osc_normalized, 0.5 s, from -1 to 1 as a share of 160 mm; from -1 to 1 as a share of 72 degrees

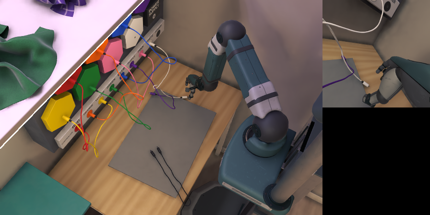R 480 -276 122, 16 12 -98, 63 -78 1, 47, tips 15 4 124, 15 89 124, 6 43 74. Base. Camera 95 682 1493, 27 -48 -83, -86 -51 1

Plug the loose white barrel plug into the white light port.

[-0.229, -0.250, 0.027, -0.046, 0.067, 0.022, 0.01, 0.000, 0.000, 0.000, 0.000, 0.000, 0.000, 0.000, 0.000, 0.000, 0.000, 0.000, 0.000]
